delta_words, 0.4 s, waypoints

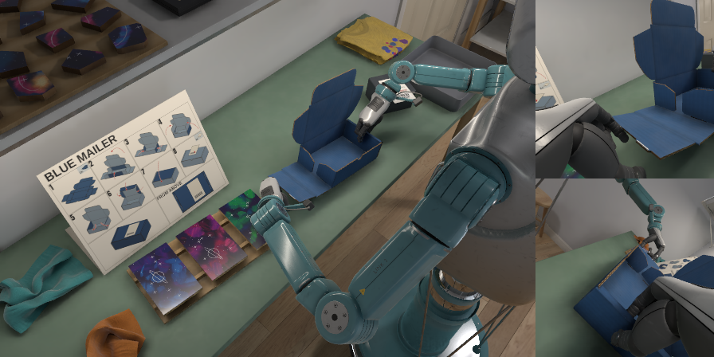R 297 1038 1014, -17 98 -7, -71 -17 -68, 0, tips 13 38 124, 16 56 123, 6 45 62. L 49 1013 762, 36 87 35, 44 18 -88, 25, tips 15 -19 124, 14 -74 125, 6 -44 74. Base. Camera 1856, 1 77 63, 100 -1 0

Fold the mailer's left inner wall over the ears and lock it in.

R left 5 up 1 near 5 tipaway 4 tipright 4t506532485i505476488m500499501 L right 4 away 8 tipaway 4 cw 12 tipleft 5t500500500i500500500m500500500
